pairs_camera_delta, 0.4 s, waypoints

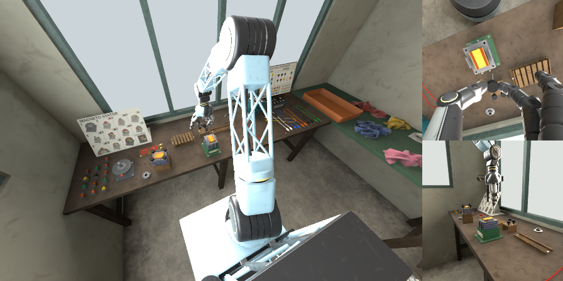R -45 -115 1018, 1 65 76, -100 -2 2, 19, tips 0 -22 175, 30 95 176, 0 20 178, -30 97 176. Camera 925, 0 -65 -76

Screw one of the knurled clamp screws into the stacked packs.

position x=+33 y=+62 z=-51 rotation rx=-0.6 ry=-14.7 rz=-17.0 grip=-15 thumb thumb_x=+0 thumb_y=+9 thumb_z=-3 index index_x=+0 index_y=+0 index_z=+0 middle middle_x=+0 middle_y=-15 middle_z=-5 ring ring_x=+0 ring_y=+0 ring_z=+0
